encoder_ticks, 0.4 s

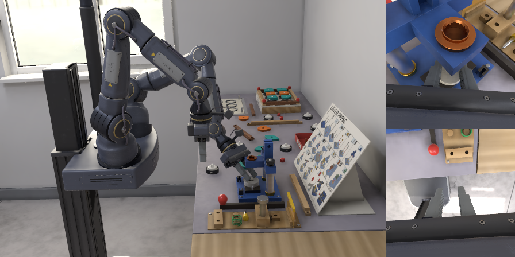R joints -47 20 -64 117 -2 49 -13, 370 -285 227, 0 0 -100, 0 -100 0, 24. L joints -11 70 13 99 1 -27 -42, 539 -116 65, 55 -56 -62, -71 -70 0, 28. Torso joints 578. Base. Camera 405 -1514 772, -5 94 -34, 100 3 -5
1513,2276,1322,3377,2025,2603,1899,24,1919,2842,2191,3177,2065,1744,1572,28,578,0,0,2048

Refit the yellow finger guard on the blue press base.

1589,2309,1381,3341,2049,2600,1810,21,1935,2795,2193,3245,2061,1727,1577,28,578,0,0,2048
